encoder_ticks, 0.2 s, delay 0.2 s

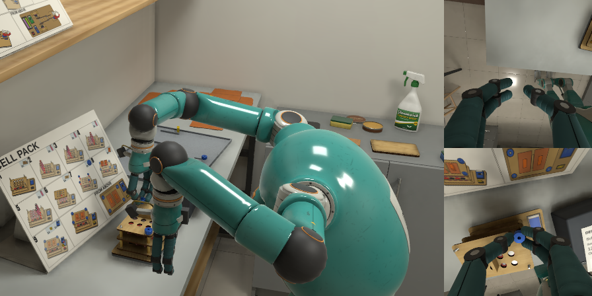R joints 121 37 -66 90 98 -100 -164, 486 21 102, 2 1 -100, -44 -90 -1, 10, tips 0 -14 146, 12 13 146, -12 13 146. L joints 126 115 -74 120 -64 104 -58, 360 392 171, 0 0 -100, -8 -100 0, 17, tips 0 18 145, 12 -17 146, -12 -17 147. Torso joints 382. Base. Camera 229 1321 858, 3 -91 -41, -100 -6 6
3428,2472,1292,3070,3157,914,187,10,0,-14,146,12,13,146,-12,13,146,3477,3351,1207,3411,1320,3232,1388,17,0,18,145,12,-17,146,-12,-17,147,382,0,0,2048

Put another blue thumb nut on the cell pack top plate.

3439,2477,1276,3066,3173,924,410,0,0,-2,141,12,5,144,-12,4,143,3479,3351,1209,3410,1321,3234,1389,18,0,18,145,12,-17,146,-12,-16,147,381,0,0,2048
